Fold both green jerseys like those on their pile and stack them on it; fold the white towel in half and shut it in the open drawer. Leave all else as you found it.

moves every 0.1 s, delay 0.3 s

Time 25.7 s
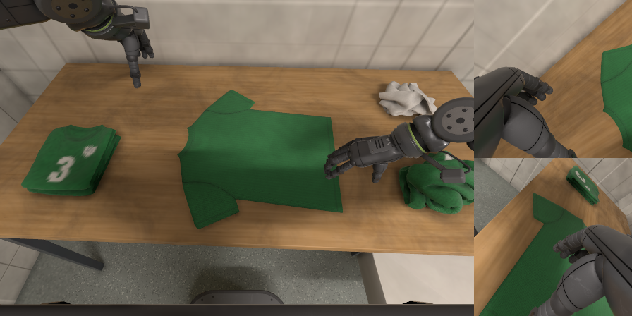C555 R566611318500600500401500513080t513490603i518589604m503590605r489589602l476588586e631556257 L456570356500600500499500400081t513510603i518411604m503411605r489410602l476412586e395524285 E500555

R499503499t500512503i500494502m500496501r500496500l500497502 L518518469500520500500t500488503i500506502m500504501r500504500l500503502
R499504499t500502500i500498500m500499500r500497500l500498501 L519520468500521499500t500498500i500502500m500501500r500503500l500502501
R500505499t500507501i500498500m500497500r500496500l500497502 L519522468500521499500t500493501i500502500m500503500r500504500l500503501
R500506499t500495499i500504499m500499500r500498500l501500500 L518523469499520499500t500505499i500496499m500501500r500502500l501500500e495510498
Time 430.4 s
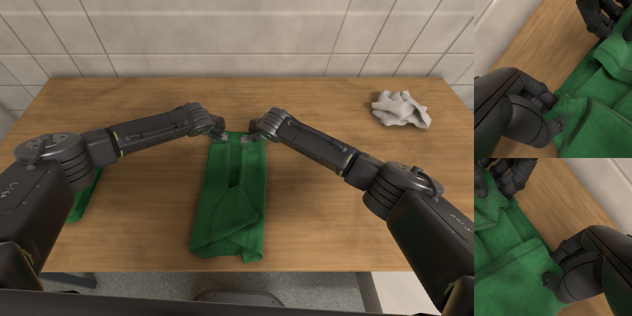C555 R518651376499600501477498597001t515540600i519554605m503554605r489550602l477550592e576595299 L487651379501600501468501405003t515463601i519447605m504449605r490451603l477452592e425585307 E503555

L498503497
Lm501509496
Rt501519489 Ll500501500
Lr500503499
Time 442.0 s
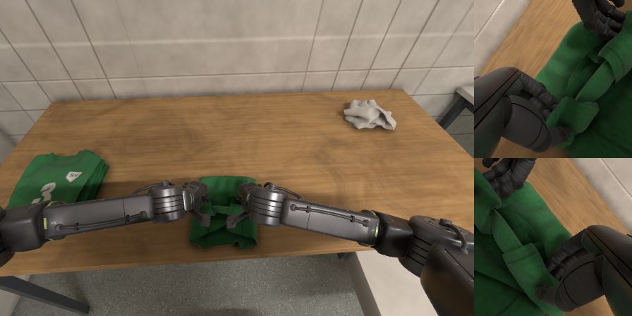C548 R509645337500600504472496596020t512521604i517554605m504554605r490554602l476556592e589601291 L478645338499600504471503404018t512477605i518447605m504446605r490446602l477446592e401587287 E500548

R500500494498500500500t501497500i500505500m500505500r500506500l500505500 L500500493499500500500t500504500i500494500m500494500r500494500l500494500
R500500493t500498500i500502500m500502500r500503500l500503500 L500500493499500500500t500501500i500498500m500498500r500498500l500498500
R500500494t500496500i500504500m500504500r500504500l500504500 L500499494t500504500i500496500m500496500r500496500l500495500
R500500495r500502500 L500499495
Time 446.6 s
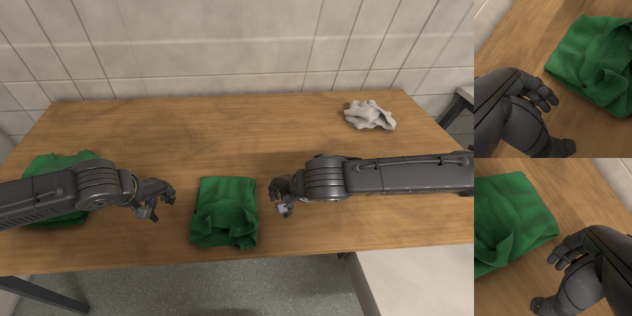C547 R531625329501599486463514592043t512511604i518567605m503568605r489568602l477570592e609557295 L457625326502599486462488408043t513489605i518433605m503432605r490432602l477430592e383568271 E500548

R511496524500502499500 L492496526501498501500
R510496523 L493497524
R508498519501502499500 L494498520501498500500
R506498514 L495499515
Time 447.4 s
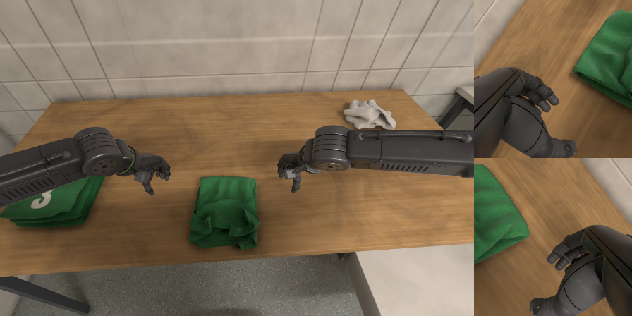C548 R537623344502599486467514594045t512510604i518568605m503568605r489569602l477571592e609554296 L452623342502599486465487407045t512489605i518432605m503432605r489431602l477430592e386568276 E500548

hold
R496500501500501501500
R491501504499502501500
R484503507498503500500
R479504510498503500500
R474505511498504500500
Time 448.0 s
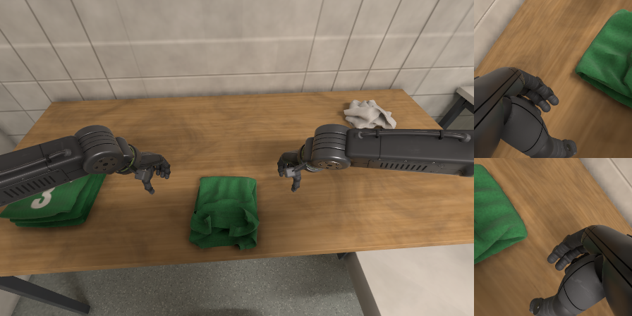C548 R536623345501599486468513594045t512510604i518568605m503568605r489569602l477571592e608555297 L451623342501599486466487407045t512489605i518432605m503432605r489431602l477430592e386568277 E500548

R471506511498504501500
R470508510498505501500
R470509509498504501500e468506519
R470510507497504500500
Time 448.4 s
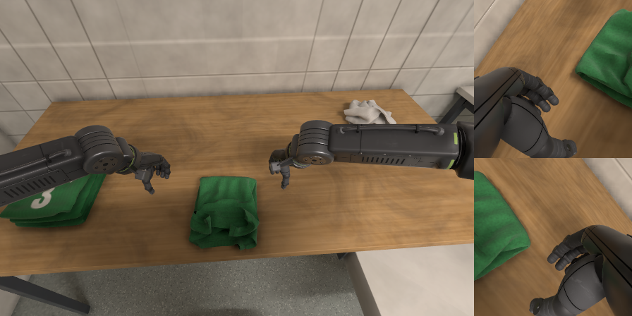C548 R530625348501599484471516594045t512510604i518568605m503568605r489569602l477571592e602556301 L451623342501599486466487407045t512489605i518432605m503432605r489431602l477430592e386568277 E500548

R470510505497504500500
R471511503498504500500
R471511501498505500500
R471512498498504500500
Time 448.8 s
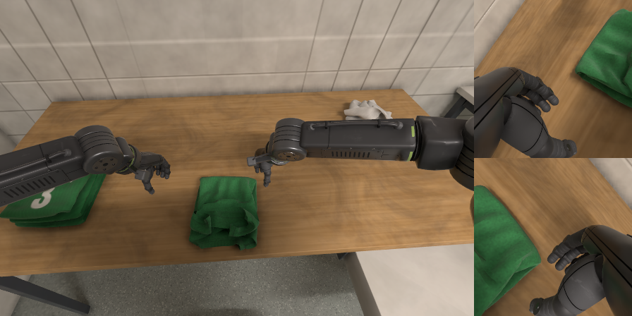C548 R518628351500598479477520595045t512510604i518568605m503568605r489569602l477571592e589558309 L451623342501599486466487407045t512489605i518432605m503432605r489431602l477430592e386568277 E500548

R469514496497504501500
R468515495497504500500e467512508
R468517494497505500500e466511507
R471517493498504500500
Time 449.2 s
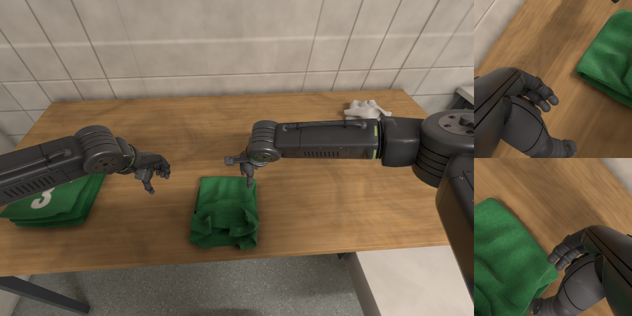C548 R507633352499597476482523596045t512510604i518568605m503568605r489569602l477571592e579562313 L452623342501599486466487407045t512489605i518432605m503432605r489431602l477430592e386568276 E500548

R475518491499503500500
R482518488499502500500
R489518485
R495515478
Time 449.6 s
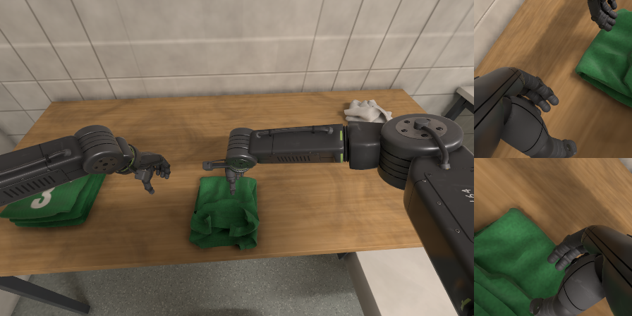C548 R496638350498596473487527595045t512510604i518568605m503568605r489569602l477571592e568566314 L452623342501599486466487407045t512489605i518432605m503432605r489431602l477430592e386568276 E500548

R499512472
R500507468
R500503466e504502499
R500501466e504501499
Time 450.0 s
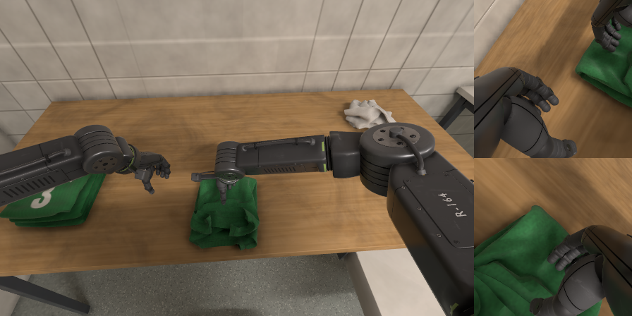C548 R492645344497596472488528595045t512510604i518568605m503568605r489569602l477571592e566570314 L452623342502599486466487407045t512489605i518432605m503432605r489431602l477430592e386568276 E500548

R500500466e504501499
R500500466e503502499
R500500465e502503499
R500500465499500501500e501503499
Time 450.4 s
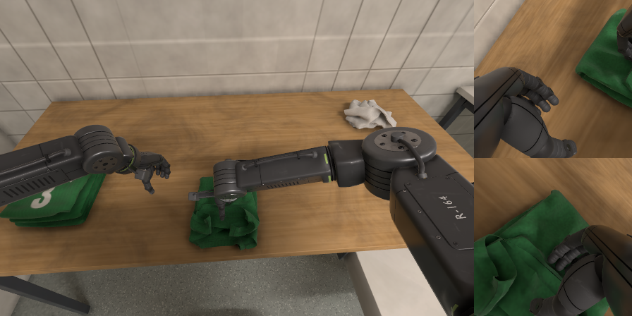C548 R492646333497596472488527596045t512510604i518568605m503568605r489569602l477571592e567571314 L452623342502599486466487407045t512489605i518432605m503432605r489431602l477430592e386568277 E500548

R500501466498499501500e498498501
R500501466497499502500e497494502
R500501468497499502500e498497501
R501501478e499500500
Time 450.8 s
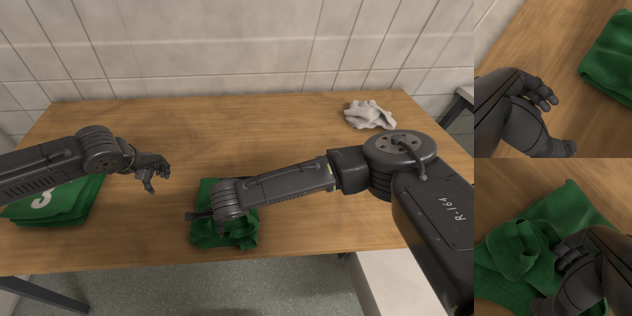C548 R492646321497596472488527595045t512510604i518569605m503568605r489569602l477571592e568572313 L452623342502599486466487407045t512489605i518432605m503432605r489431602l477430592e386568277 E500548

hold
R501500496
hold
hold
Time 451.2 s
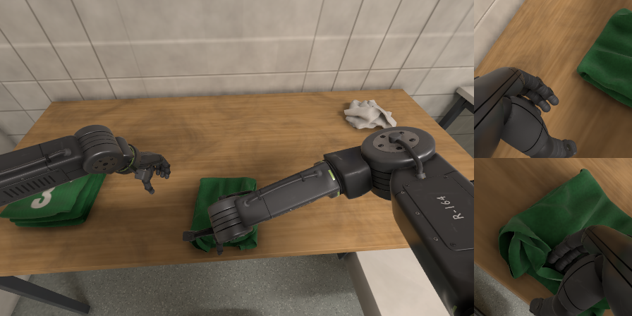C548 R492647311495595470486530595045t512510604i518569605m503568605r489569602l477571592e567571314 L452623342502599486466487407045t512489605i518432605m503432605r489431602l477430592e386568277 E500548

hold
R501501488498499501500
R502502477497498502500
R501502466497498502500e499502500
R501501464497498502500e493495502
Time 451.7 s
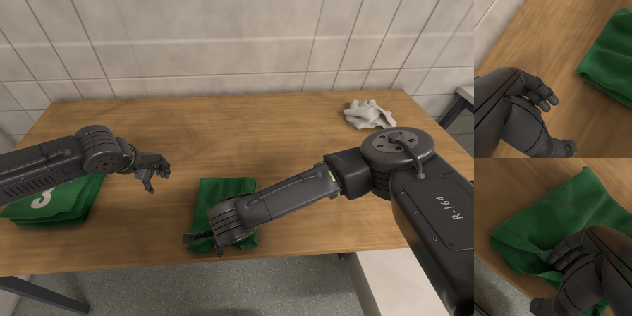C548 R492647311495595469486530594045t512510604i518569605m503568605r489569602l477571592e567571314 L452623342502599486466487407045t512489605i518432605m503432605r489431602l477430592e386568277 E500548

R501499470498499502500e493492503
R502496481498499503500
R507488493499499503500
R512480502499498503500
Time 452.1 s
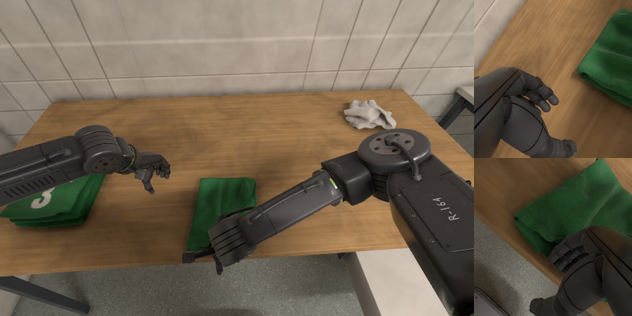C548 R492648299493594465483533593045t512510604i518569605m503568605r489569602l477571592e566571314 L452623342502599486466487407045t512489605i518432605m503432605r489431602l477430592e386568277 E500548

R517472508500498502500
R520468510500498502500
R522468512500498502500
R523471513500498502500e532473493
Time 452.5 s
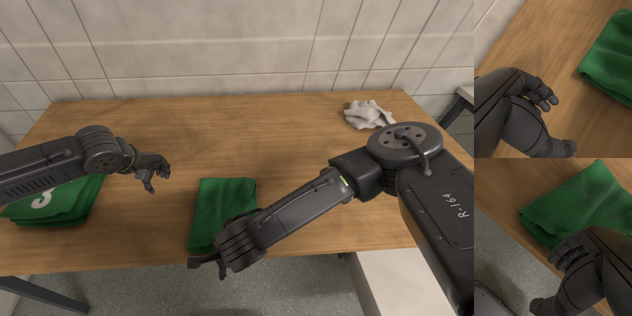C548 R494643298491593464481533592045t512510604i518569605m503568605r489569602l477571592e569568314 L452623342502599486466487407045t512489605i518432605m503432605r489431602l477430592e387568277 E500548

R522477514
R521484515501499501500e528488490
R519489516501498501500
R519491517501498500500
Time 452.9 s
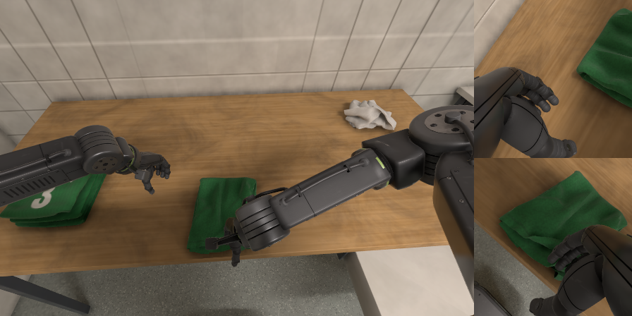C548 R502632303489593464478533592045t512510604i518569605m503568605r489569602l477571592e582558312 L452623342502599486466487407045t512489605i518432605m503432605r489431602l477430592e386568277 E500548

R519492518502498500500
R519492519
R519493521502499500500
R519493522502498499500
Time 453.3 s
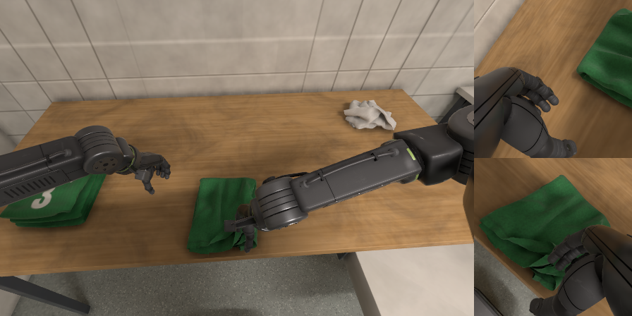C548 R509628310489593465476531592045t512510604i518569605m503568605r489569602l477571592e591555308 L451624342502599486466487407045t512489605i518432605m503432605r489431602l477430592e386568277 E500548

R519494524503498499500
R518494525503498499500
R519495526503498499500
R519495527503498499500e510491493
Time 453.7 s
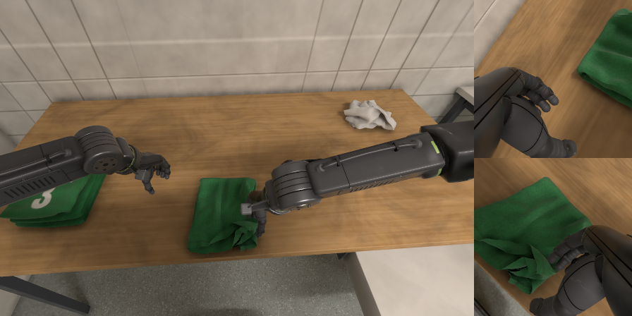C548 R514626317490594467474530592045t512510604i518569605m503568605r489569602l477571592e596553306 L451624342502599486466487407045t512489605i518432605m503432605r489431602l477430592e386568277 E500548

R519496528504499498500e506492495
R519496530504499498500e504494496
R519496531504499498500e504495497 Le501497503
R519497532504498498500
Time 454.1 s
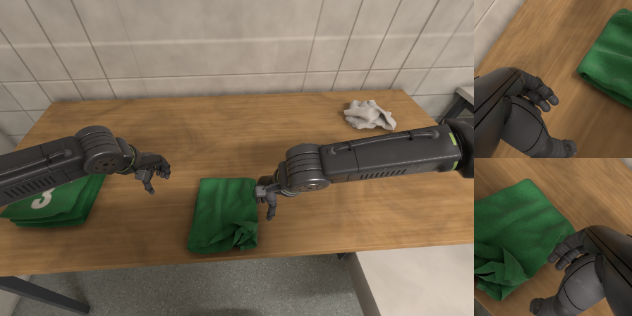C548 R521625328493595471472526592045t512510604i518569605m503568605r489569602l477571592e601550302 L451623342501599486466487407045t512489605i518432605m503432605r489431602l477430592e386568277 E500548

R518497531505498497500
R516498528504498497500
R513499523504499498500
R510499518503499498500
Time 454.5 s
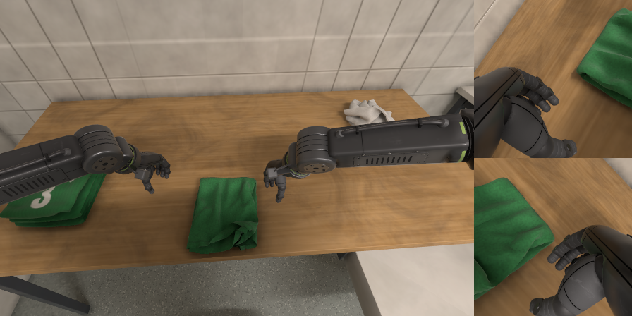C548 R528624339496597475471523593045t512510604i518569605m503568605r489569602l477571592e602548301 L451623342501599486466487407045t512489605i518432605m503432605r489431602l477430592e386567277 E500548

R506500510502500499500
hold
hold
hold
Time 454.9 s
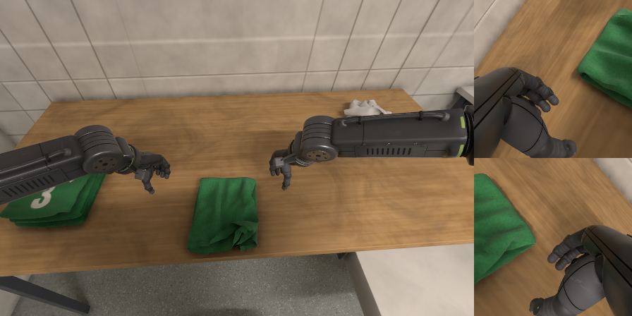C548 R531623346498598478470520593045t512510604i518569605m503568605r489569602l477571592e602548301 L451623342501599486466487407045t512489605i518432605m503432605r489431602l477430592e386567277 E500548

R496501497
R491503496
R485505494500501500500
R480508492500502499500
R476510490499502499500e481504513
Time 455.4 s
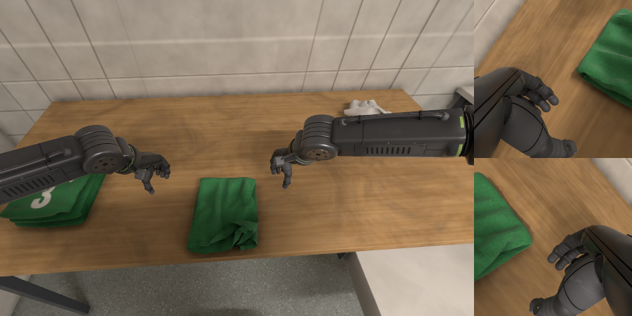C548 R531624346498598478470520593045t512510604i518569605m503568605r489569602l477571592e601548302 L451623342501599486466487407045t512489605i518432605m503432605r489431602l477430592e386567277 E500548

R473512489e478506514
R473514488499501500500e476508514
R473515488499501500500
R474516487499501500500
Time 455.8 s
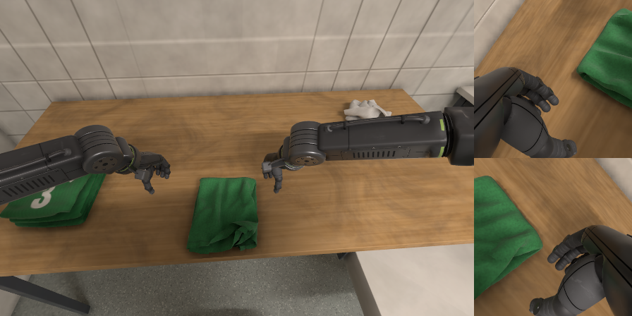C548 R525626344499598478472521594045t512510604i518569605m503568605r489569602l477571592e597550305 L451623342501599486466487407045t512489605i518432605m503432605r489431602l477430592e386567277 E500548

R474516488499501500500
R473517488498501500500
R472518489
R473519488498500501500
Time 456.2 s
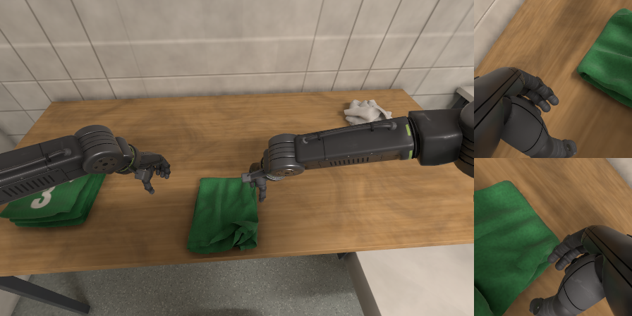C548 R514632340499597476474523594045t512510604i518569605m503568605r489569602l477571592e587554310 L452623342501599486466487407045t512489605i518432605m503432605r489431602l477430592e386567277 E500548

R475520487498501502500e476514507
R483521485498501502500e483514504
R491520481
R499516476
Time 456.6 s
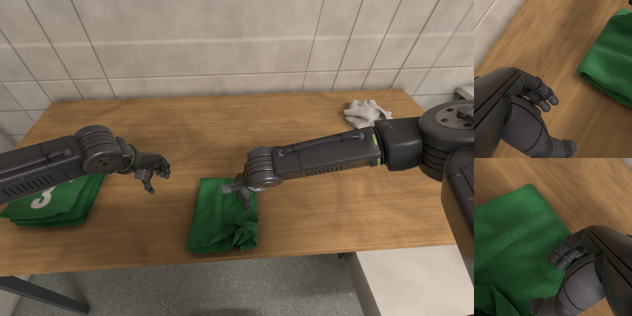C548 R505639336499596474474525593045t512510604i518569605m503568605r489569602l477571592e579559313 L452623342501599486466487407045t512489605i518432605m503432605r489431602l477430592e386567277 E500548

R503511471
R506506469
R508503467
R509502466
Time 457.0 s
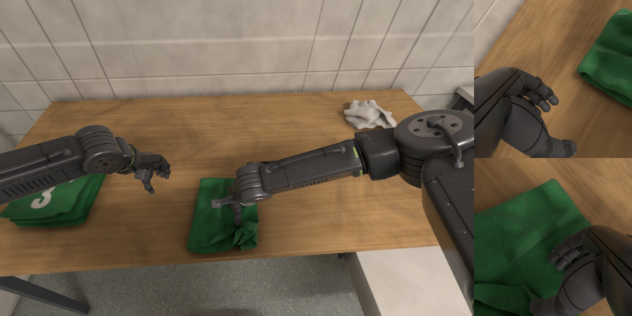C548 R501645330497596472475526593045t512510604i518569605m503568605r489569602l477571592e577563313 L452623342502599486466487407045t512489605i518432605m503432605r489431602l477430592e386567277 E500548

R509501466e508503497
R509502466498500500500
R509502467497500501500
R509503467496500502500
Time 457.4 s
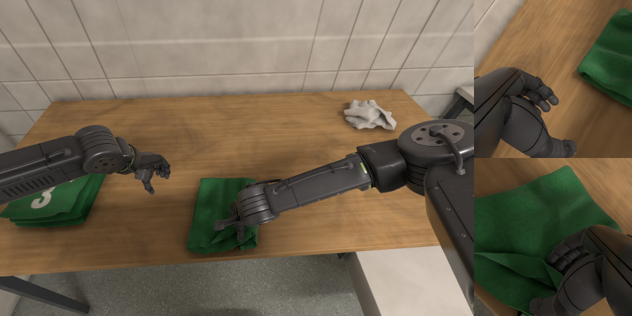C548 R504647318497596473475526593045t512510604i518569605m503568605r489569602l477571592e580566312 L452623342502599486466487407045t512489605i518432605m503432605r489431602l477430592e386567277 E500548

R509502467495501502500
R509501465495501502500
R508500466496501502500e509507495
R508496475497500503500e510501495
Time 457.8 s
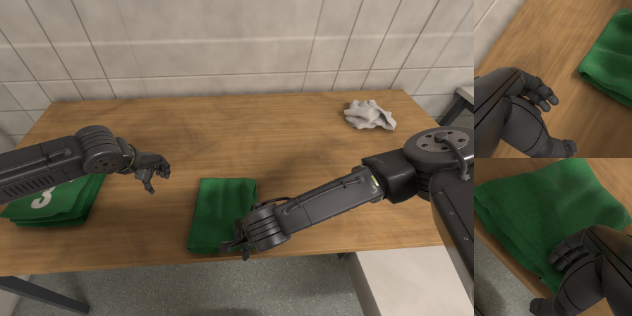C548 R507648307496595470474528593045t512510604i518569605m503568605r489569602l477571592e584569310 L452623342502599486466487407045t512489605i518432605m503432605r489431602l477430592e386567277 E500548

R509492488
R511483501499500502500
R513475508499500502500
R515468513
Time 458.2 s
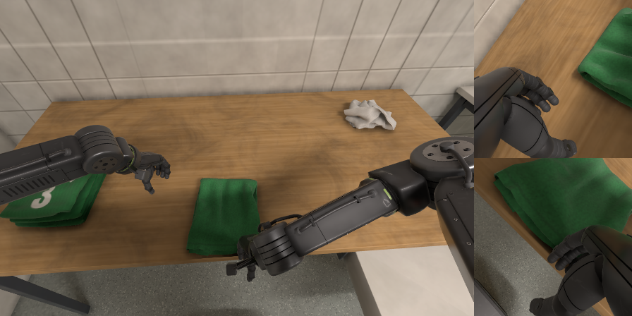C548 R509647297493594466474531591045t512510604i518569605m503568605r489569602l477571592e588570308 L452623342502599486466487407045t512489605i518432605m503432605r489431602l477430592e386567277 E500548

R516466516500500502500
R515469518e522469491
R514474519
R513481519500499501500
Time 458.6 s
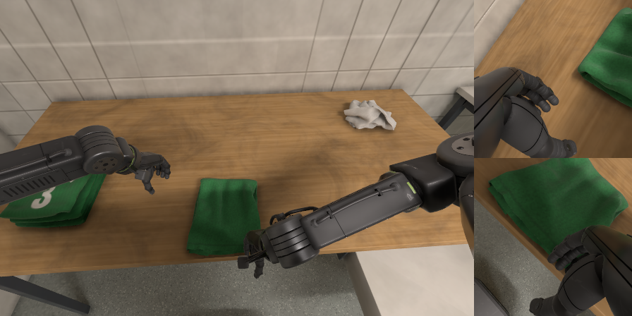C548 R514639300491593465474532591045t512510604i518569605m503568605r489569602l477571592e595562305 L452623342502599486466487407045t512489605i518432605m503432605r489431602l477430592e386567277 E500548

R513486520501499500500
R512490521
R512491523
R511492524501499500500
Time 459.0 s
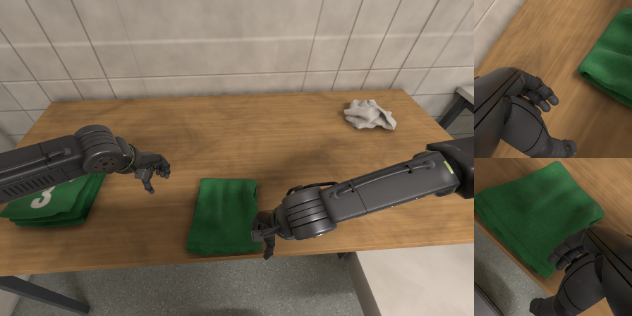C548 R518630307489593465473531591045t512510604i518569605m503568605r489569602l477571592e601554302 L452623342502599486466487407045t512489605i518432605m503432605r489431602l477430592e386567277 E500548

R511492525502499499500
R510493526502499499500e502489498
R510493528503499499500
R510494530503499499500
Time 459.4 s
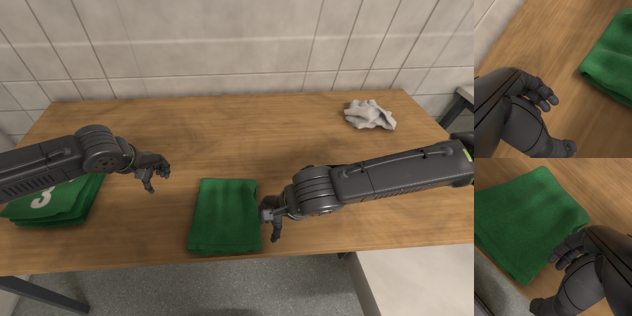C548 R522627315490594466472530591045t512510604i518569605m503568605r489569602l477571592e604551300 L451623342501599486466487407045t512489605i518432605m503432605r489431602l477430592e386567277 E500548

R510494531503499498500
R510495533503500498500
R509495534503500497500
R508496535503499497500e492495506
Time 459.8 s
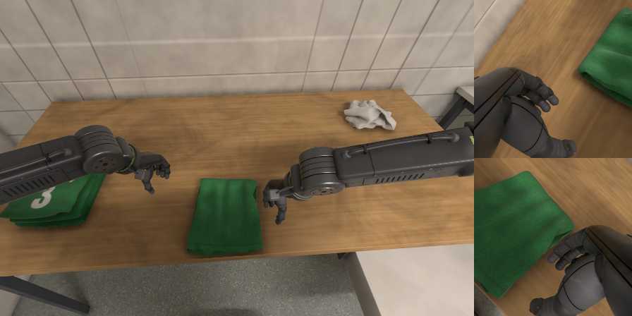C548 R526625325492595469471528592045t512510604i518569605m503568605r489569602l477571592e604548300 L451623342501599486466487407045t512489605i518432605m503432605r489431602l477430592e386567277 E500548

R508496536503499497500e490495507
R507497535504499497500e490496507
R507498533504499497500e490499507
R505498527e490500507
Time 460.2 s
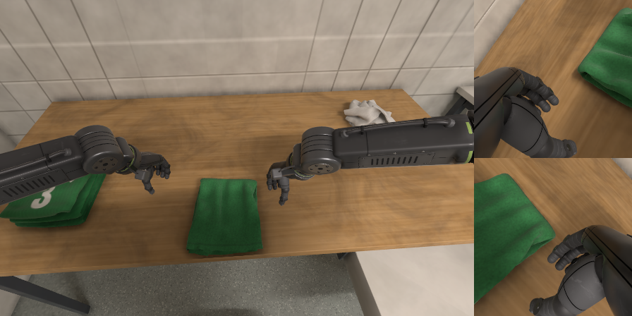C548 R529624338495596471471526592045t512510604i518569605m503568605r489569602l477571592e602547301 L451623342501599486466487407045t512489605i518432605m503432605r489431602l477430592e386567277 E500548

R504499520503499498500
R502499512
hold
hold
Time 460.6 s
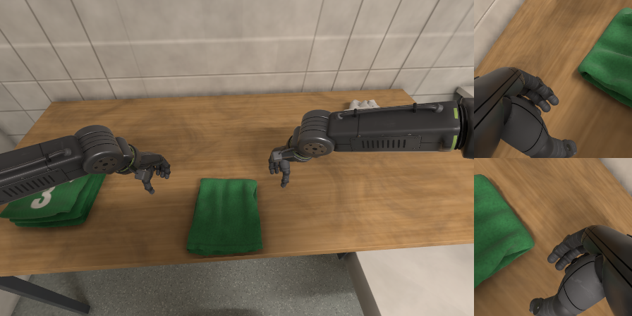C548 R531623348498597474471524593045t512510604i518569605m503568605r489569602l477571592e599546303 L451623342501599486466487407045t512489605i518432605m503432605r489431602l477430592e386567277 E500548

R501499499
hold
hold
R497500501500501501500t500499500m500501500 L506500504t500501500i500499500m500499500l500499500
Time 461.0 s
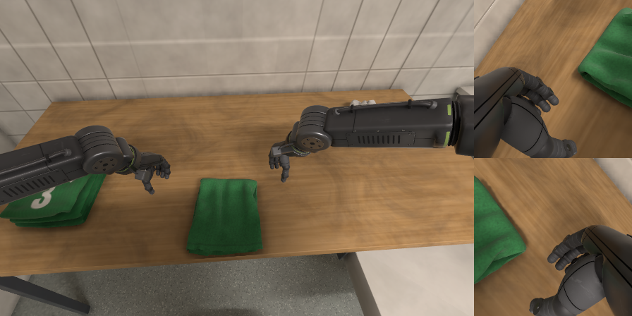C548 R531623352499597476471523593045t512510604i518569605m503568605r489569602l477571592e598546304 L451623342501599486466487407045t512489605i518432605m503432605r489431602l477430592e386567277 E500548

R493500505t500498500i500501500m500502500r500501500l500502500 L511500509498499500500t500502500i500498500m500498500r500498500l500498500
R489501509499501502500 L519501515497499499500
R485503512t500498500i500502500m500502500r500502500l500502500 L524502520496499499500t500502500i500498500m500498500r500498500l500498500
R482505514499501502500i500502500r500502500 L528504524496499498500t500502500
R481507514499501503500t500498500i500503500m500502500r500503500l500502500 L530506525496498498500t500503500i500498500m500498500r500498500l500498500
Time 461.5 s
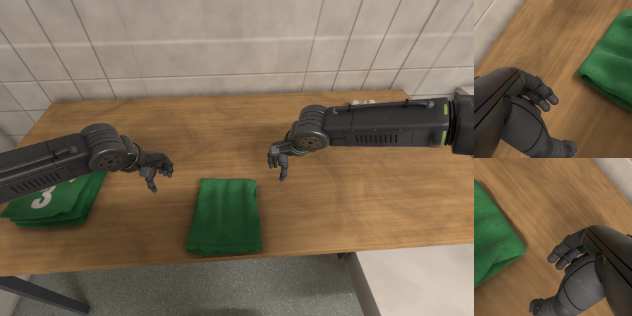C547 R529623353498597476471523593047t512509604i518569605m503570605r489570602l477572592e596547305 L455624345502599484466485407048t512491605i518431605m503430605r489430602l477428592e389568281 E500548

R481509513499501503500m500502500 L530509524496498498500t500502500
R481511512499501503500t500498500i500502500m500502500 L529511522496498499500t500502500i500497500m500498500r500497500l500498500
R482513511t501498500m500502500r500502500l500501500 L527513520496499499500t500502500m500498500
R483515510500501502500t501497500i500502500m500502500 L525514518497499499500t500503500i499497500m500497500r500498500l500498499
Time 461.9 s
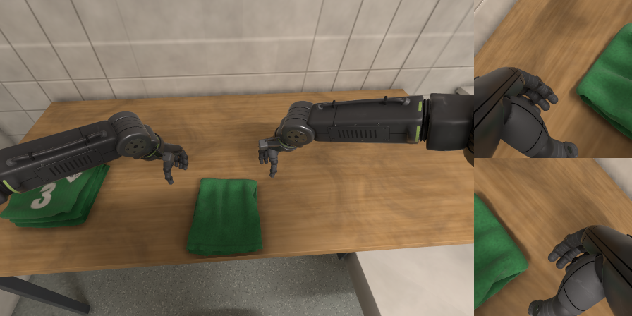C548 R522626358495596473472524593051t512507604i518572605m503572605r489572602l476575592e590550308 L464626353505597478467481407052t512493605i518429605m503428605r489428602l477425592e398571291 E500548

R484516508m500502500r500502500l500502499e481511507 L523516515498499499500t500502500m500498500
R485517505t500498500i500502500m500502500e482511506 L521517511499499499500t500502500i500498500m500498500r500498500
R486518503500500501500t500498500i500502500m500502500r500502500e482513506 L518518508
R487519501l500503499e483513505 L516519504l499497499
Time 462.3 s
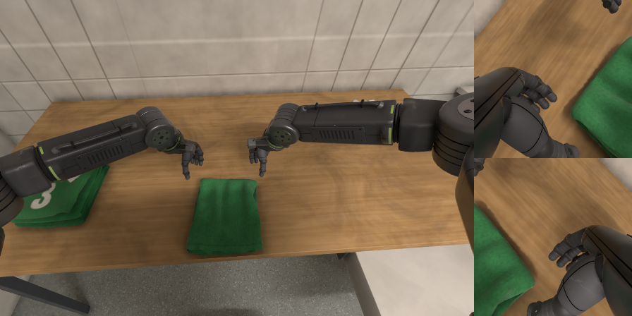C548 R516631362493596472472524593056t513505604i518574605m503574605r489574602l476575592e583554311 L473631360506596473468476408057t512496605i517426605m503426605r489426602l477426592e408574298 E500548

R488522500 L514522502
R490525499 L512525501
R491528498 L510529500500500500500
R493529498 L508529499
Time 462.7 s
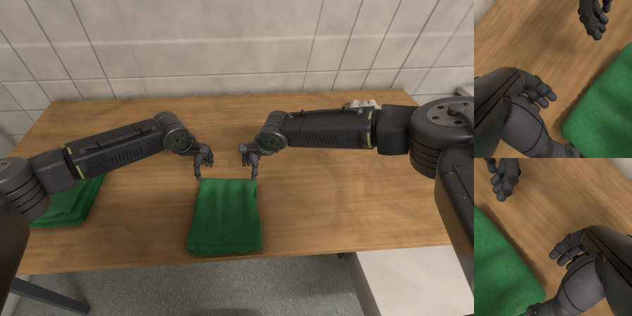C548 R511638363492596472472525593059t513503604i518575605m503576605r489576602l477576591e577558313 L479638362507596473469476408059t512496605i518425605m503425605r489424602l477425592e414577301 E500548

R495525498 L505525499
R496519498 L504519499
R497511498 L502511499
hold
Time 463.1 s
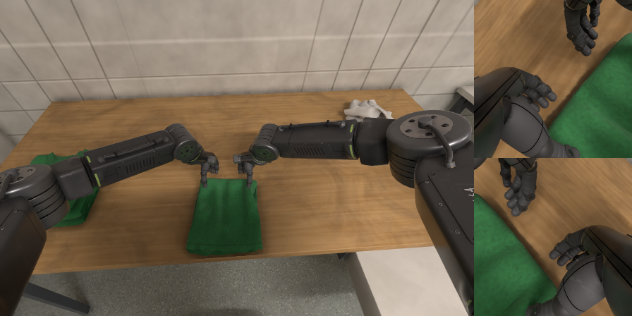C548 R509648363492596472472525593060t513503604i518576605m503576605r489576602l477577591e573565313 L482648363507596472468476408059t512496605i518425605m503425605r489424602l477425592e419582302 E500548

hold
hold
R501499498t500501500i500499500r500498500l500498501 L500499498t500499500i500501500m500501500r500501500l500499500
R501499497499500499500t500507500i500496500m500498500r500493500l500494501 L500499497499500500500t500495500i500505500m500502500r500507500l500505500
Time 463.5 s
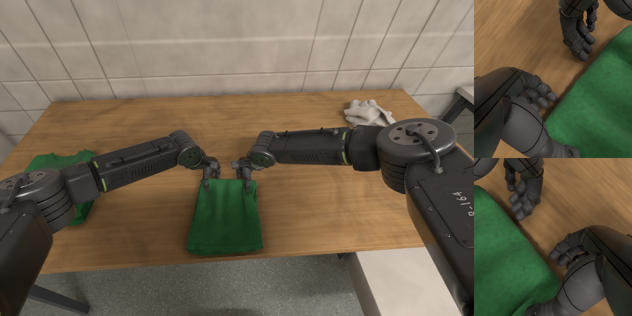C548 R508651363492596472472524593060t513503604i518576605m503576605r489576602l477577591e572567314 L483651363507596473468476408059t512496605i518425605m503425605r489424602l477425592e420584302 E500548

Rt500516499i500491500m500496499 L499499496498500500500t501484499i499510500m500505500
R501499496t501521498i499489500m500494499l500495500 Lt501480498i499512500m500506500r500506500
R501499496499500500500t501526495i499485499m500490499r500495500l500496500 L500499497498500501500t502474495i499515499m500509499r500505500l500504500
R501499496498500500500t500494501i500501500m500497501r501500500l500500499 L500499497t500506500i500498500m500502500r501500500l500499500
R501500497t499486501r500501500l500501500 L500500497499500501500r500499500
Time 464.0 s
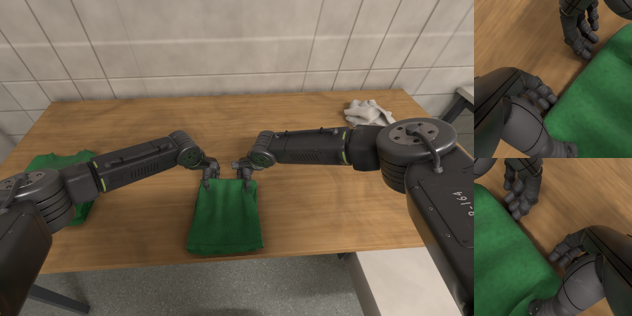C548 R508650362493596472472525593041t513516604i518568605m503572604r489570602l477571592e572566313 L482651362507595471469475409041t513484604i517433605m503429605r489431602l477430592e420584301 E500548

R501500497498500499500i501505501m500500501r500499500l500499500 L499500497499500501500t499514503i501494501m500501501r500501500l500501500
R501500497t500493500i500501500m500499500r500499500l500499500 L499500497t499506500i501498500m500501500r500501500l500501500
R501499497t500501500i500498500m500497500r500497500l500497500 L499499497498500500500t500499500i500502500m500502500r500503500l500502500
R501499497499500500500t500508500i500497500m500499500r500495500l500495500 L500499497498500500500t500495500i500502500r500506500l500505500e502497502
